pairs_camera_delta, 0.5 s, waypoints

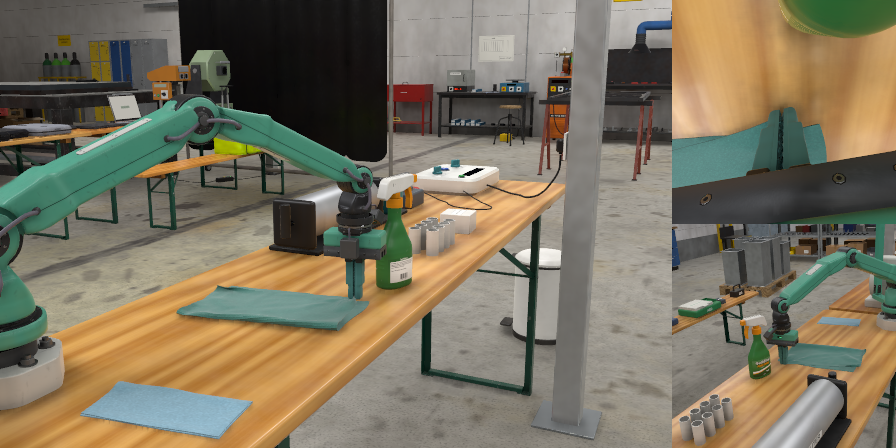R 37 130 1352, 1 98 22, 95 6 -31, 2. Camera 435, -1 -98 -22

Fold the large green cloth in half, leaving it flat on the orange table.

position x=-4 y=-24 z=-16 rotation rx=+0.1 ry=+0.0 rz=-0.1 grip=-2
